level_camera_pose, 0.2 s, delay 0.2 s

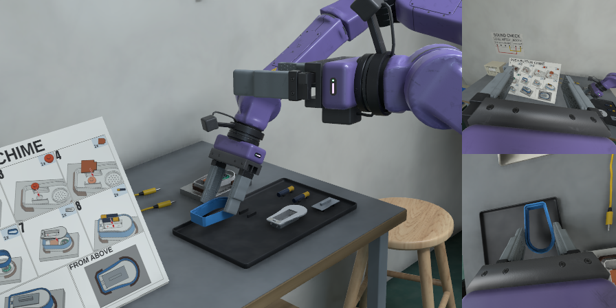R -48 630 1320, -39 84 -38, -70 0 71, 54. L 32 259 875, -85 8 52, 53 17 83, 94. Base. Camera 684, -2 37 93, 100 4 0
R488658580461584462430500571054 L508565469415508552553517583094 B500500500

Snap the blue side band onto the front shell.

R488655599462584462430500571044
